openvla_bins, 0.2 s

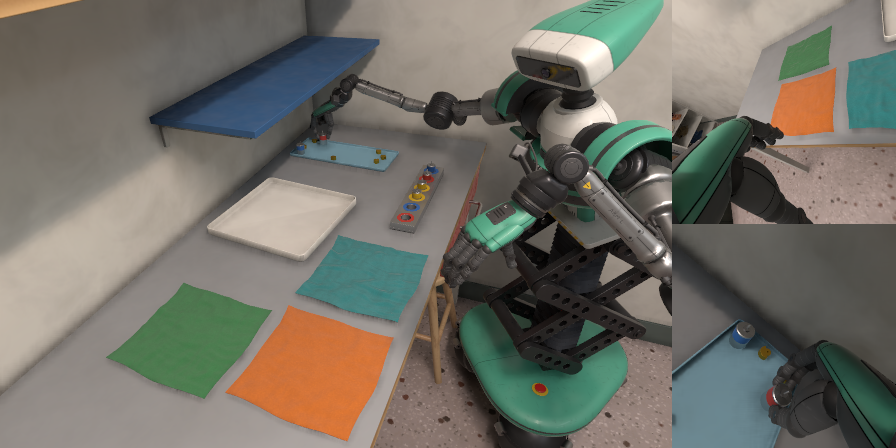R -48 -330 1761, 4 83 56, -94 -15 29, 20, tips 14 29 125, 24 63 126, 6 64 125, -10 41 57, -21 40 52. L 249 76 824, 5 83 56, 98 -14 12, 96, tips 15 12 123, 21 -106 124, 4 -106 125, -12 -107 122, -28 -104 102. Base. Camera 760, -5 -83 -56

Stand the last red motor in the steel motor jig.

128 118 121 128 128 128 13 128 129 128 128 128 128 127 127 128 128 128 128 128 128 128 128 128 128 128 128 128 255 128 128 128 128 128 128 128 128 128 128 128 128 128 128 128 128 128 128
